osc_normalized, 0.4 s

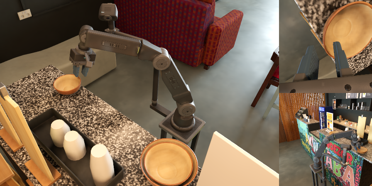R 345 -362 72, 31 -8 -95, 91 -24 32, 29. Camera 797 400 705, -55 -50 -67, -67 74 0

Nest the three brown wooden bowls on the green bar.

[0.058, -0.012, -0.160, 0.000, 0.000, 0.000, 0.38]
